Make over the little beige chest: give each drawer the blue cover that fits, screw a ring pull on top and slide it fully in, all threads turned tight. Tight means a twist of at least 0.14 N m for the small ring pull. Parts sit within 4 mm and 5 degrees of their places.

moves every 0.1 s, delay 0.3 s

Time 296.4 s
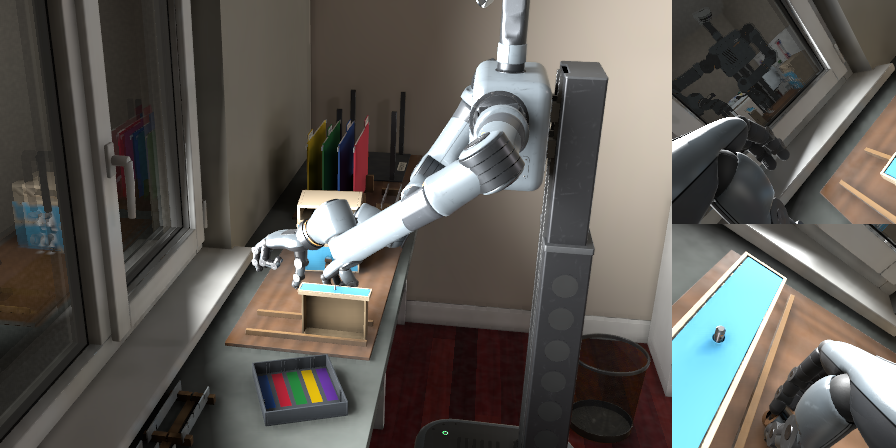C522 R504734691523597489411526539016t517526623i524550624m506567625r487541560e563677764 L469694646478597513583525450071t517497624i528410625m506409625r487460566e566612589

Rt500494500i501512501m500506500r500500502
Rt500496500i501516501m500503500r500500503
Rt500499500i501514501m500501500r500500504
Rt500502500m500499500
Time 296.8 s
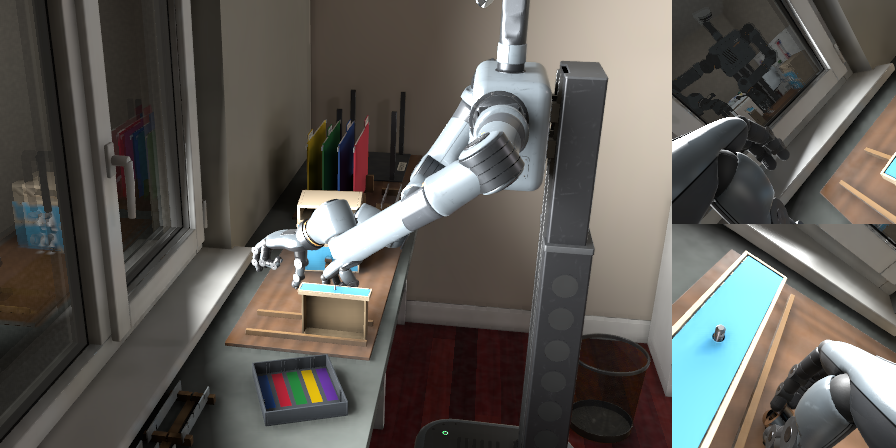C522 R505734692523597489412526539023t517523623i524555623m506570624r487541562e563677765 L469694646478597513583525450071t517497624i528410625m506409625r487460566e566612589

Rr500500502
hold
R500500501
R501500503
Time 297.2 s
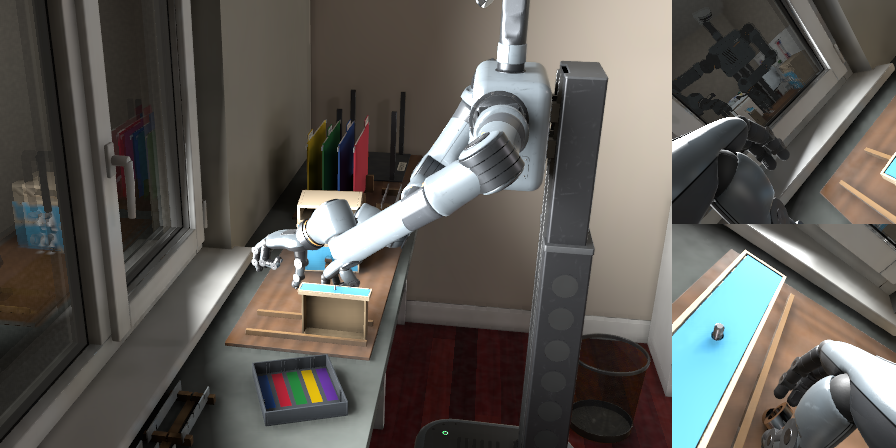C522 R505734692523597489412526539034t517521623i526570624m506572624r487541565e563677765 L469694646478597513583525450071t517497624i528410625m506409625r487460566e566612589

R502500503
R501500502
hold
hold
Rt500503500i500498500m500497500
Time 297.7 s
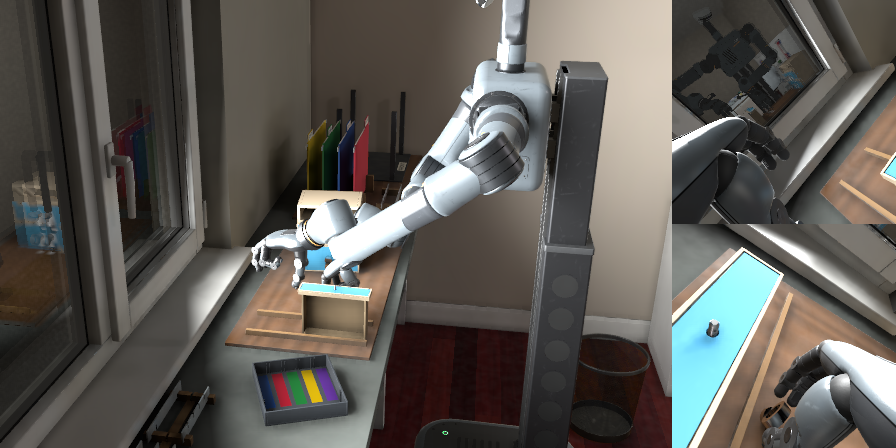C522 R505734692523597489411526539033t517522624i526571624m506572624r487541566e563677766 L469694646478597513583525450071t517497624i528410625m506409625r487460566e566612589

Rt500505500i500496500m500495500
Ri500496500m500495500
Rt500499500i500496500m500495500
Ri500495500m500499500
hold
